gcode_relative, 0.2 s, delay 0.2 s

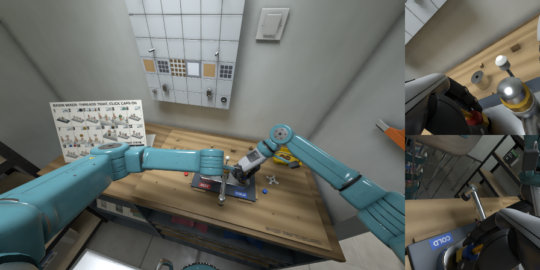R 469 -72 81, 0 0 -100, -47 88 0, 18, tips 15 30 124, 24 62 125, 6 63 125. L 469 79 80, 0 0 -100, -91 -42 0, 18, tips 15 -29 124, 24 -62 125, 6 -62 125. Base. Camera 147 20 577, 72 18 -67, 24 -97 0

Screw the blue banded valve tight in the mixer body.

T1 G91 G1 X0.3 Y-0.8 Z-0.2 A0.2 B-0.4 C-22.3 S3.2
T1 M100 (thumb) -0.2 1.1 -0.7
T2 G91 G1 X-0.2 Y-0.4 Z0.5 A0.1 B0.1 C-22.6 S1.8
T2 M100 (thumb) -1.3 2.9 2.2
T2 M100 (index) 0.1 -1.6 0.7
T2 M100 (middle) 0.9 -0.9 1.5
